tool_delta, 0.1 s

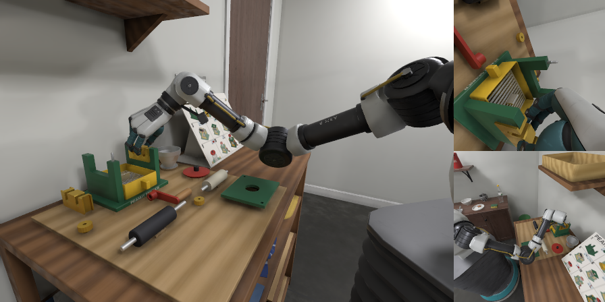R -246 181 605, -46 80 39, -51 13 -85, 18, tips 14 31 124, 23 64 125, 6 64 126, -10 43 56, -22 42 50. Base. Camera 303, 1 29 96, 100 -2 0

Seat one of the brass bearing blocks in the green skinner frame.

R500500500500500500501t500498500i500503500m500502500r500500500l500500500
